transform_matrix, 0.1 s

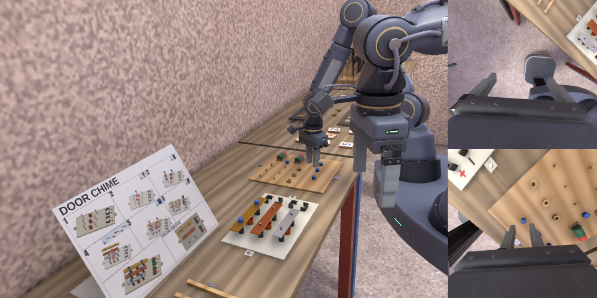R 297 -386 75, 0 0 -100, 42 -91 0, 29. L 349 302 359, 0 0 -100, 0 -100 0, 110. Base. Camera 561 829 651, 5 -92 -38, -100 -1 -9
right matrix: 0.906 0.424 0.004 0.297 0.424 -0.906 0.003 -0.386 0.005 -0.001 -1.000 0.075; gripper: 0.029
left matrix: 1.000 0.000 -0.002 0.349 0.000 -1.000 0.000 0.302 -0.002 0.000 -1.000 0.359; gripper: 0.110
base: 0.000 0.000 0.000

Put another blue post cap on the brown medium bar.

right matrix: 0.905 0.425 0.001 0.291 0.425 -0.905 0.000 -0.392 0.001 0.001 -1.000 0.058
left matrix: 1.000 0.000 -0.002 0.349 0.000 -1.000 0.001 0.302 -0.002 -0.001 -1.000 0.359
